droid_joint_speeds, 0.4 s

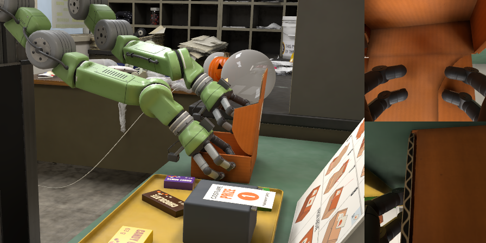R joints 0 12 24 41 13 -33 -88, 722 -192 23, 76 3 -65, -5 100 0, 5, tips 18 -9 129, 18 12 129, -18 14 127, -18 -8 130. L joints -27 22 23 39 -20 -41 -41, 735 -57 111, 81 -9 -57, 11 99 0, 48, tips 18 32 130, 18 -32 131, -18 -32 130, -18 32 130. Torso joints 763. Base. Camera 935 -1198 369, -31 93 -22, 95 32 3

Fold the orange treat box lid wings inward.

[0.00, -0.01, 0.01, 0.01, 0.00, 0.00, 0.01, 1.00, 0.000, 0.000, 0.000, 0.000, 0.000, 0.000, 0.000, 0.000, 0.000, 0.000, 0.000, 0.000, 0.01, -0.29, 0.19, 0.19, 0.16, -0.05, -0.18, 0.62, 0.000, 0.000, 0.000, 0.000, 0.000, 0.000, 0.000, 0.000, 0.000, 0.000, 0.000, 0.000, 0.000, 0.000, 0.000, 0.000]
